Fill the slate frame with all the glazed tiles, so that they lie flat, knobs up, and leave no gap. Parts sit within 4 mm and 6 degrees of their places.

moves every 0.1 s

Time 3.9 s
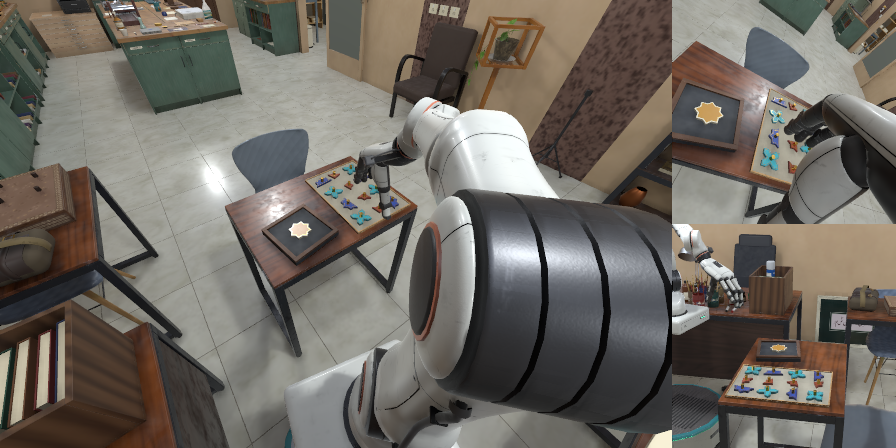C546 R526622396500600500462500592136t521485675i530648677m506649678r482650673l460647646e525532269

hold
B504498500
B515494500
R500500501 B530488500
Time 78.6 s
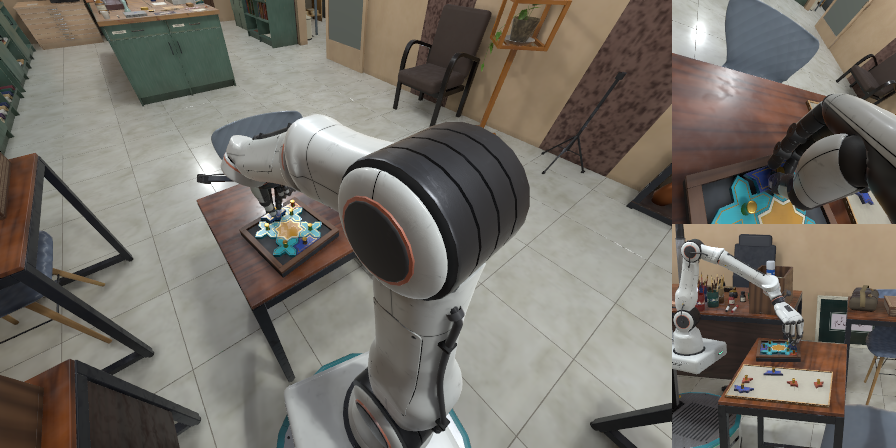C546 R453636396501600503499497600004t521554677i534578678m509580678r486558590l469556581e517533287

R498500499499503501500
R496501499498505501500
hold
R500501499
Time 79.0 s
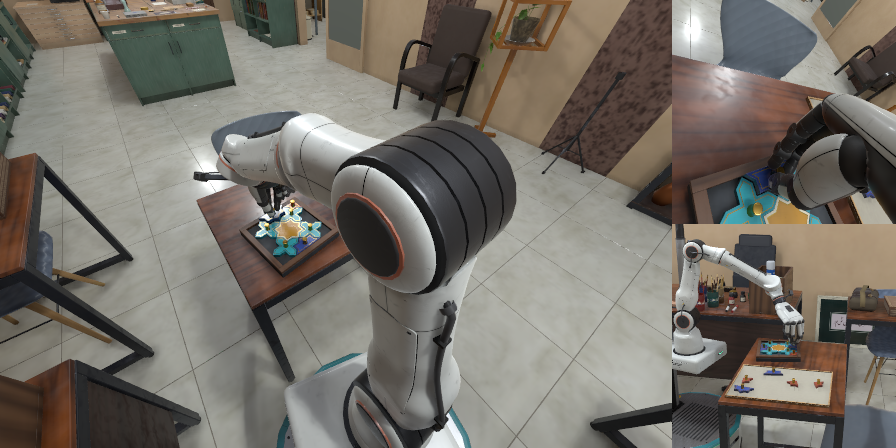C546 R452637396500600501504499600004t521554677i534578678m509580678r486558590l469556581e516533288

R501502499
R502504499
R502505499
R501505499
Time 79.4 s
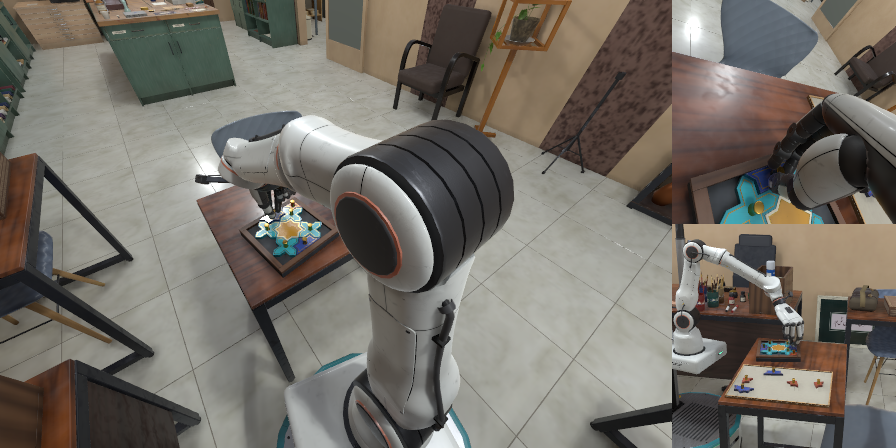C546 R452639396500600501504499600004t521554677i534578678m509580678r486558590l469556581e516533288

R500504500
R500502500
R501500500500501500500
hold
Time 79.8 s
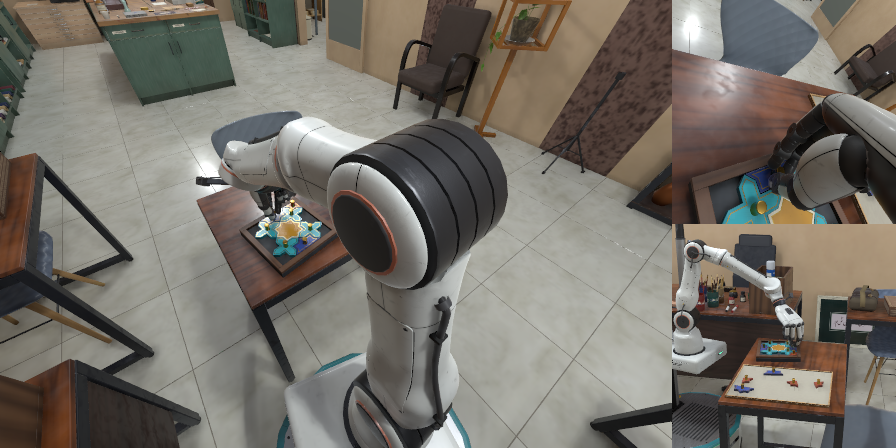C546 R452640396500600501504499600004t521554677i534578678m509580678r486558590l469556581e515534289

hold
Rt500501500r500500499
Ri500499500m500499500
Rt500499500i500501500m500501500r500500501
Rt500499500i500502500m500502500r500500501
Rt500498500i500503500m500503500
Rt500497500i500503500m500503500
Rt500494500i500507500m500505500l500500501
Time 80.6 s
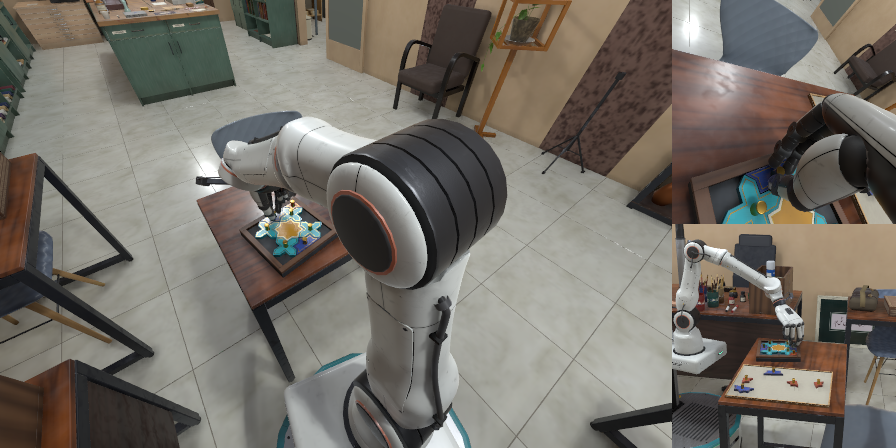C546 R452640396500600501505499600009t521551677i534580678m509583678r486558590l469556581e515534289

Rt500494500i500507500r500500502l500500502
Rr500500503l501500503
hold
R501498499r500499502l501500502
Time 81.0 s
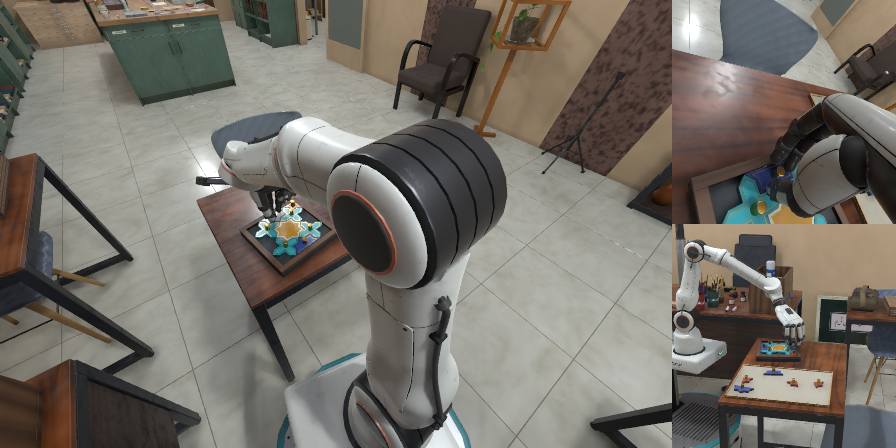C546 R452640396500600501505499600020t521546677i534587678m509587678r486558593l470556584e515534289

R501491499
R503483500
R513479506500501500500
R526480512500502500500
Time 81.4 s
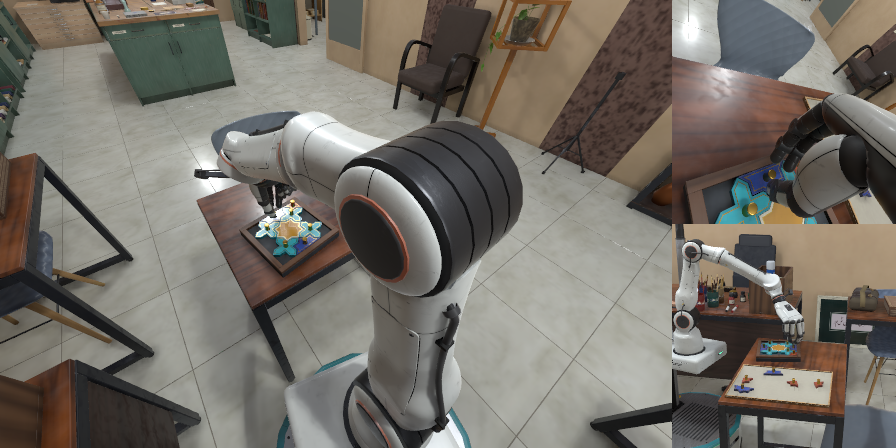C546 R454634397500600501505499600020t521546677i534587678m509587678r486557594l470556585e517533287

R538485516
R545491519500502500500
R548496521500503500500
R548497521500503500500
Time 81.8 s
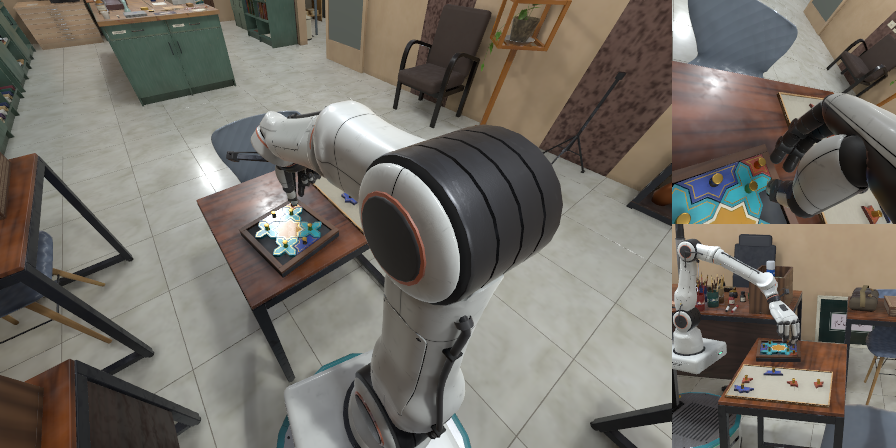C546 R472630405500600500508500600020t521546677i534587678m509587678r486557594l470556585e521533285

R548499520
R548499520501503499500
R548500521501503499500
R547501520501503499500
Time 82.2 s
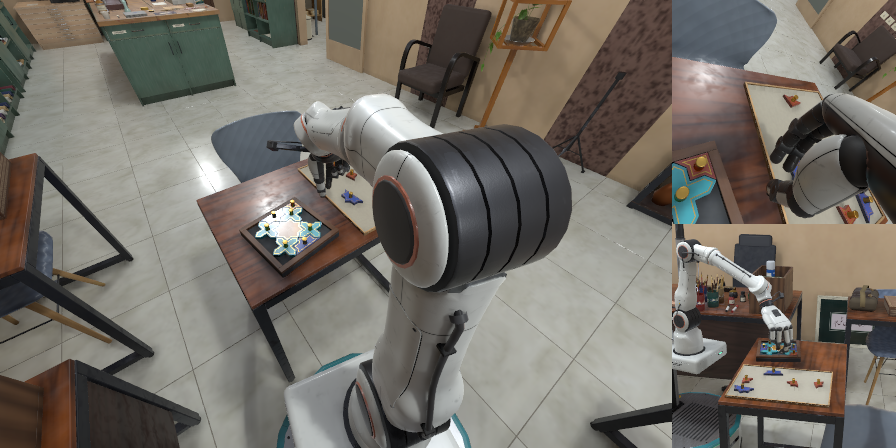C546 R493630415499600500512500599020t521546677i534587678m509587678r486557594l470556585e523533287

R545504519500503499500
R541507517
R532510513501502499500
R521513508501503499500
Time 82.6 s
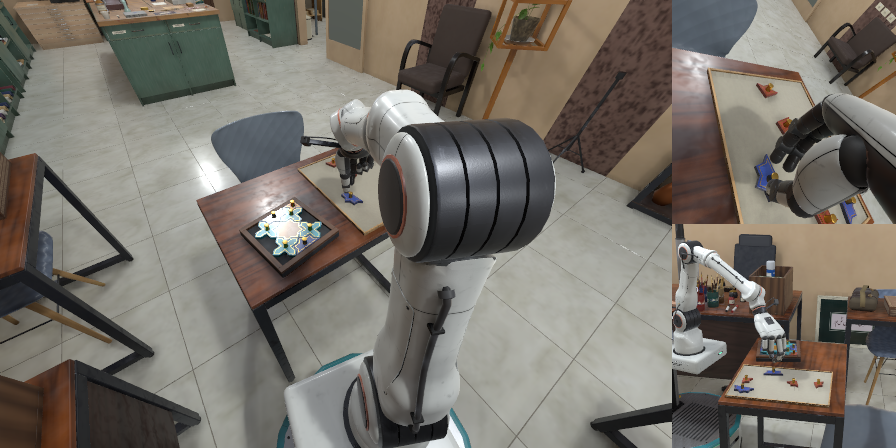C546 R510633422500600499515501599020t521546677i534587678m509587678r486557594l470556585e524534293

R510510504
R503507501
hold
hold
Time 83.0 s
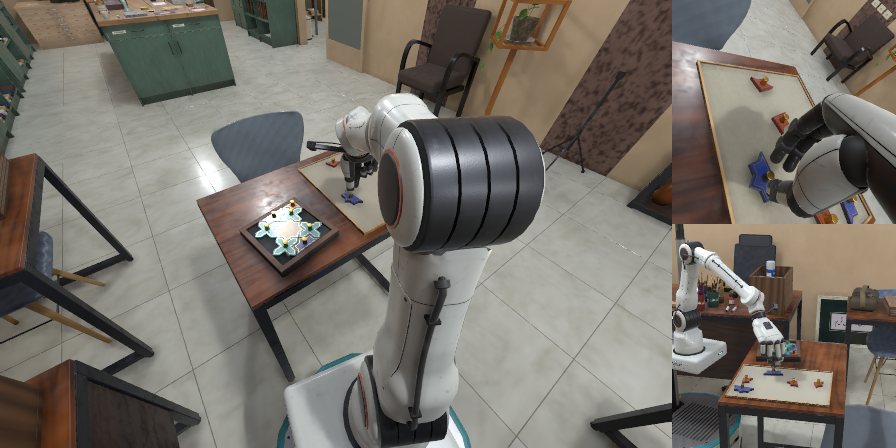C546 R512636423500600500517500599020t521546677i534587678m509587678r486557594l470556585e524534295

hold
hold
hold
R499500499
hold
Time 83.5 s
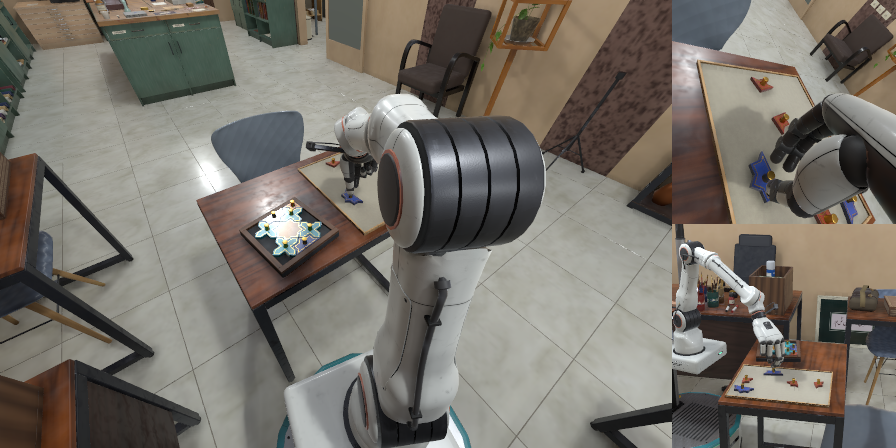C546 R512637423500600500517500599020t521546677i534587678m509587678r486557594l470556585e524534295

R500499499
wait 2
R500506499
R499513499
R499515499
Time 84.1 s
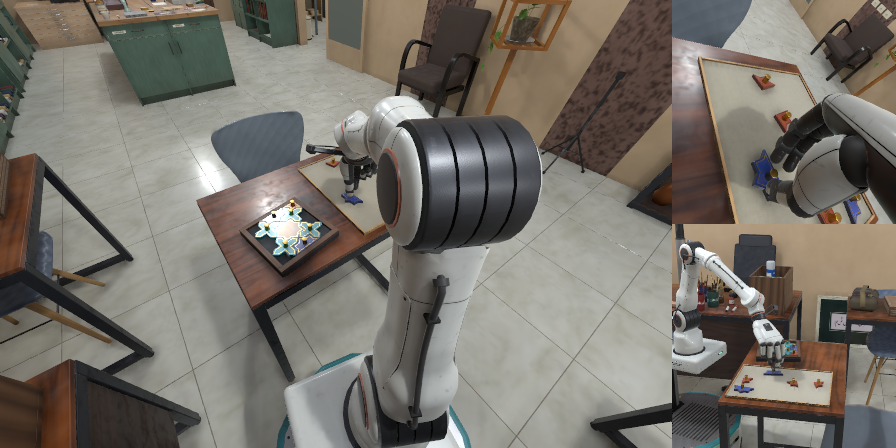C546 R512639423500600500517500599020t521546677i534587678m509587678r486557594l470556585e524534296

R500511500
R500506499
R500502499
hold
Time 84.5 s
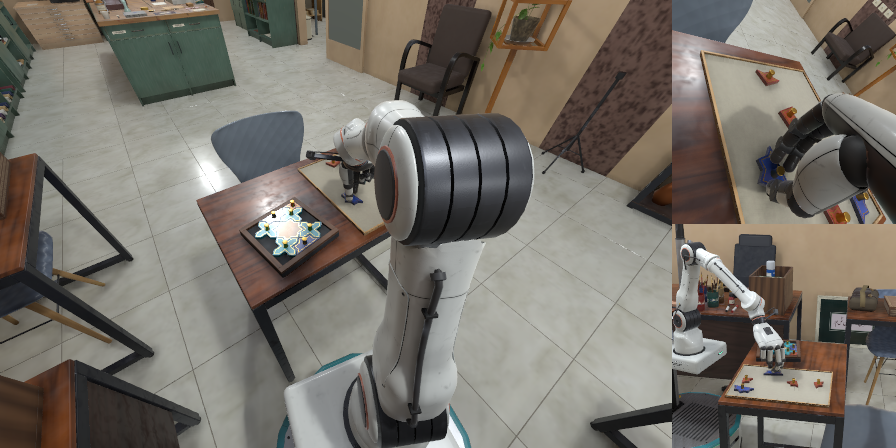C546 R512643423500600500517500599020t521546677i534587678m509587678r486557594l470556585e524535297

Rt500504500i500496500m500497500
Rt500506500i500494500m500495500
Ri500494500m500495500
Rt500506500i500494500m500495500
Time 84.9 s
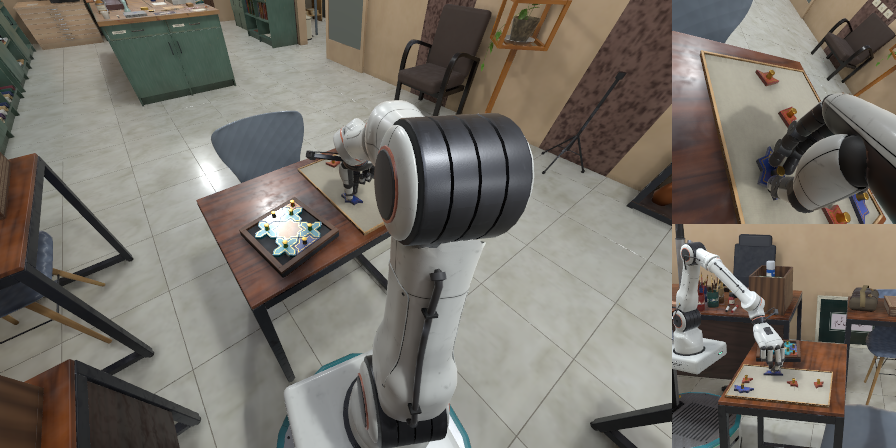C546 R512643423500600500517500599009t521551677i534581678m509582678r486557594l470556585e524535297

Rt500505500i500494500m500495500
Rt500505500i500494500m500495500
Rt500502499i500498499m500499499
Rt501503499m500499499r500501498l500500498
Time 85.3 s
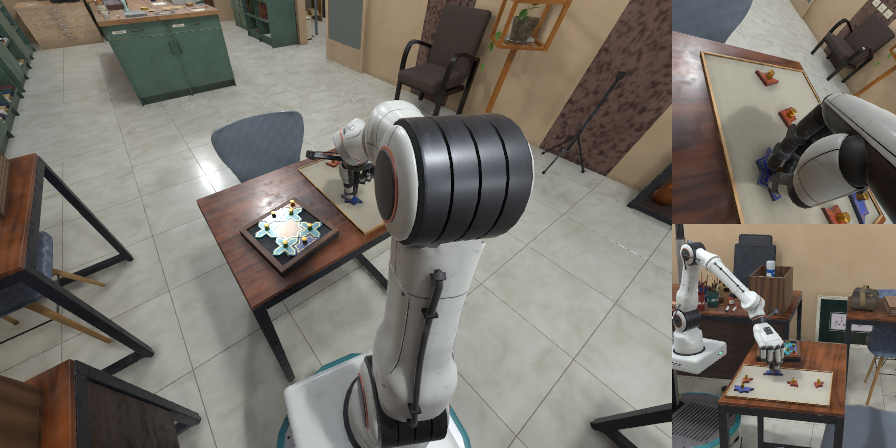C546 R512643423500600500517500599004t521554677i534577678m509580678r486557594l470556585e524535297

R501498499r500501497l500500497
R501490499r500501496
R499481498t500502499l501500498
R493473494501499500500
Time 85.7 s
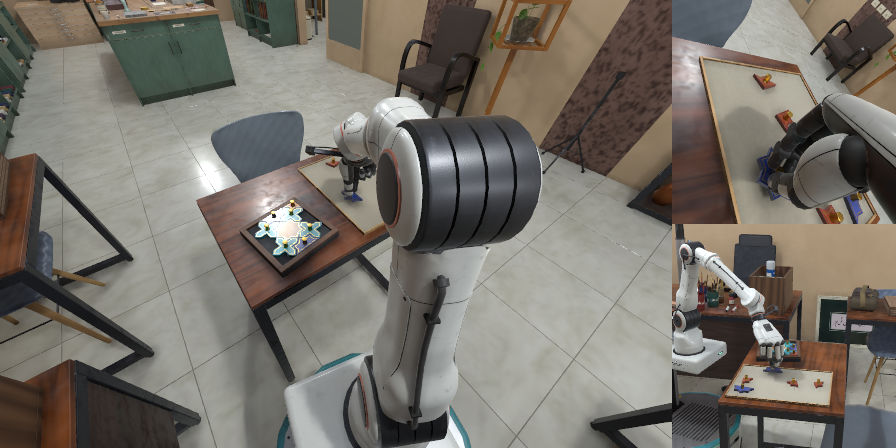C546 R511638423500600500517500599003t522554677i534578678m509580678r486558590l470556581e524534295

R486468488
R476473481500498500500
R469482475
R464491471500499500500
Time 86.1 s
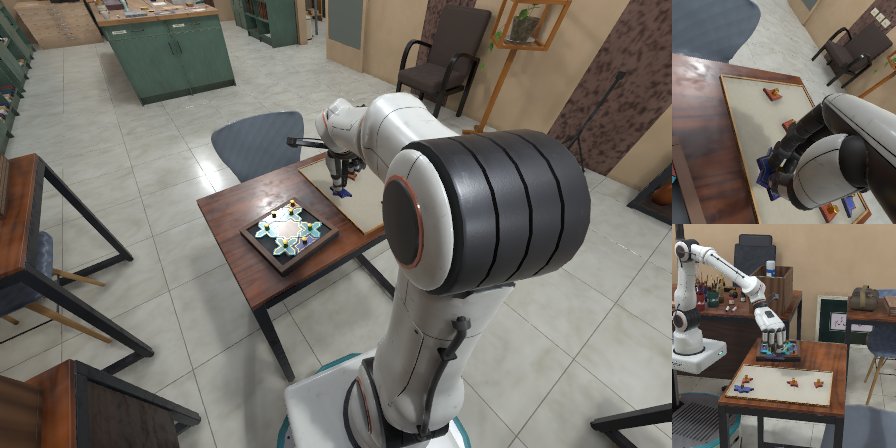C546 R500628414501600501515499599004t522554677i534578678m509580678r486558590l470556581e524532285

R463495469500498500500
R463500470
R463502471
R466507472500498501500
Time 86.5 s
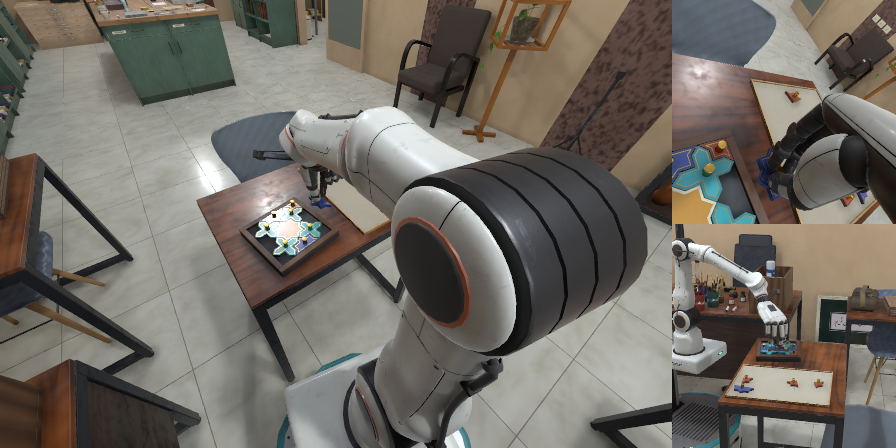C546 R484628401501600502513497599004t522554677i534578678m509580678r486558590l470556581e525532278

R471511475
R483516485
R492519494499499500500
R499515499
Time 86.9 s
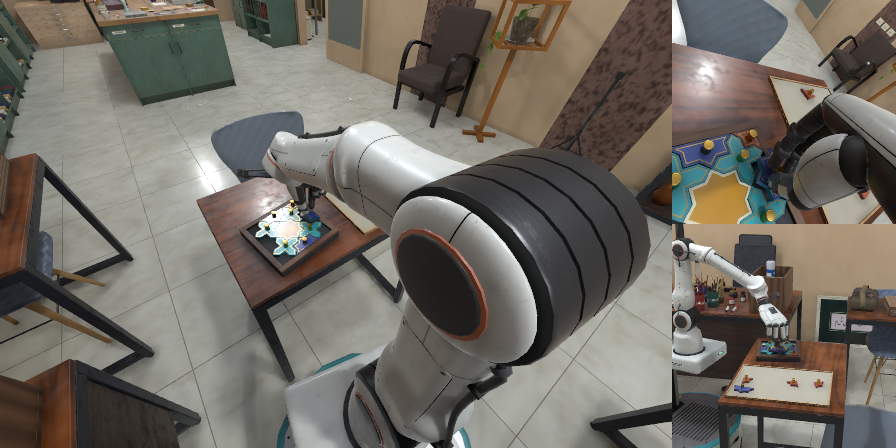C546 R478635396501600503511497599004t522554677i534578678m509580678r486558590l470556581e525532277

R500507500
hold
R501500499
hold
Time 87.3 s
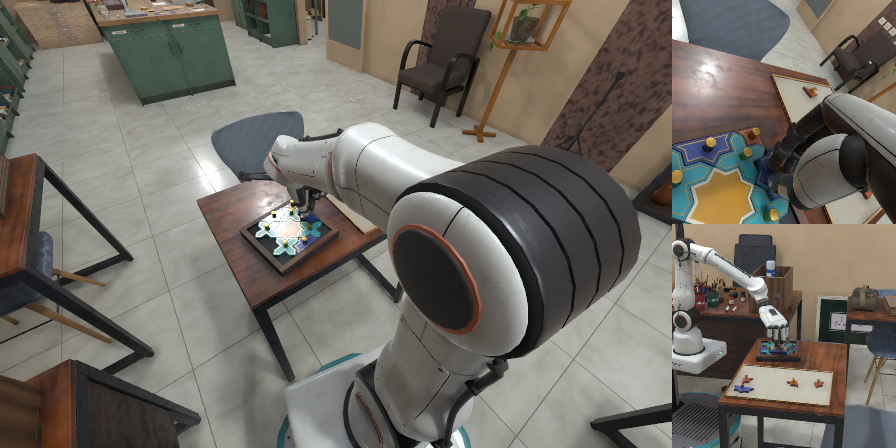C546 R478636396501600502511498599004t522554677i534578678m509580678r486558590l470556581e525532278

hold
R500501500501496500500
R500503501502492499500
R500503500502494499500
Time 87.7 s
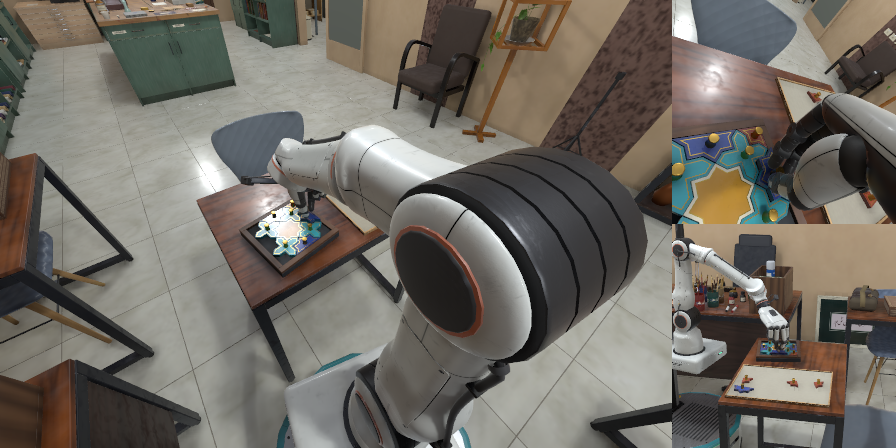C546 R478637396502600504504496600004t522554677i534578678m509580678r486558590l470556581e525532277

R500503499
R500504499
R501506500
R501505500
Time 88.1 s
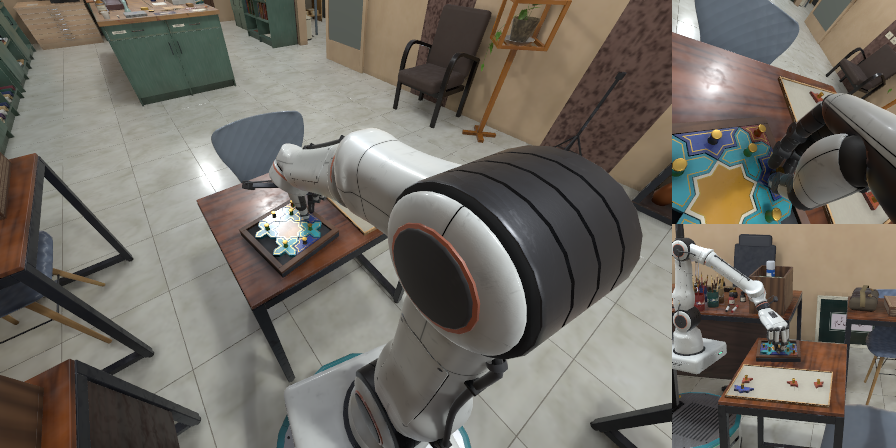C546 R478639396502600504503496600004t522554676i534578678m509580678r486558590l470556581e525532278

R501502500
hold
hold
R500500499t499501500r500500499l500500499
Rm500499500l500500499
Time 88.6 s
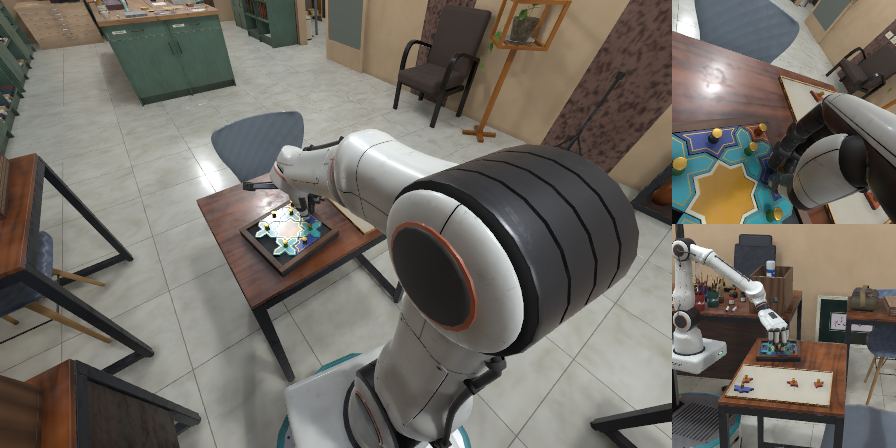C546 R478640396501600505503495600004t521554677i534578678m509580678r486558589l470556581e525532278

Rt500499500i500501500m500501500r500500501l500500501
Rt500498500i500502500m500502500r500500501l500500501
Rt500498500i500503500m500503500
Rt500497500i500503500m500503500
Rt500494500i500506500m500505500
R501499500t500494500i500506500m500505500r500500502l501500502
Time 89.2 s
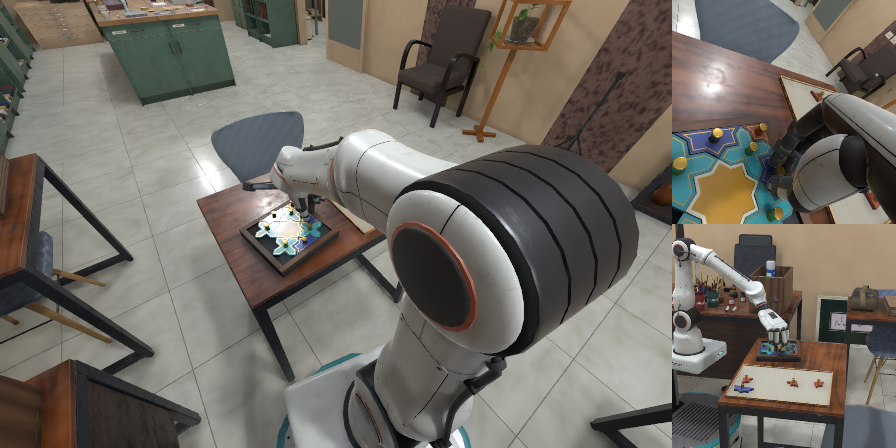C546 R478640396502600505503495600012t521550677i534582678m509584678r486558590l470556581e525532278

Ri500505500m500503500r500500503
Rl500500502
R500498500r499500502l500500502
R500490500500501500500
